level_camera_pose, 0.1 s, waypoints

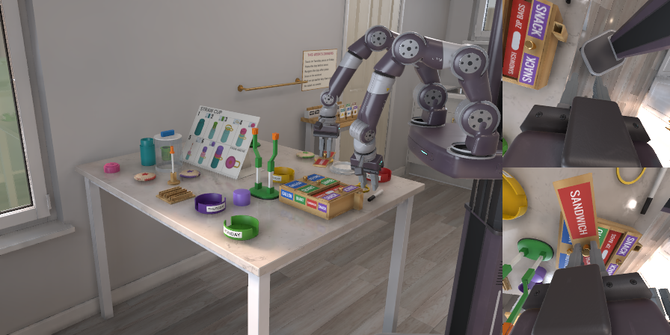R 297 498 1676, 0 100 0, 94 0 -35, 17. L 405 524 1397, 26 91 32, 79 -1 -62, 31. Base. Camera 1555, 0 32 95, 100 0 0
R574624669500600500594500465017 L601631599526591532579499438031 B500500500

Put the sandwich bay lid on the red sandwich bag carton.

R575637641500600499572500430011 L601631599525591532579500438031 B501500500
